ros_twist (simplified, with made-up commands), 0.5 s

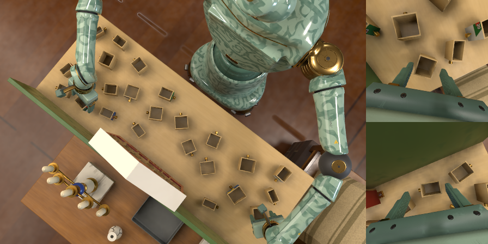R 651 -353 80, 41 -6 -91, -16 -99 -1, 84. L 572 454 78, -12 -13 -98, -76 65 1, 64. Base. Camera 569 84 1335, -8 -6 -100, -62 79 0

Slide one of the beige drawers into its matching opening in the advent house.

right_twist: {linear: {x: 0.001, y: 0.000, z: -0.009}, angular: {x: 0.00, y: 0.00, z: 0.00}}
right_gripper: {position: 0.084}
left_twist: {linear: {x: 0.009, y: 0.001, z: -0.006}, angular: {x: -0.01, y: 0.01, z: -0.21}}
left_gripper: {position: 0.064}
cmd_vel: {linear: {x: 0.000, y: 0.000}, angular: {z: 0.000}}
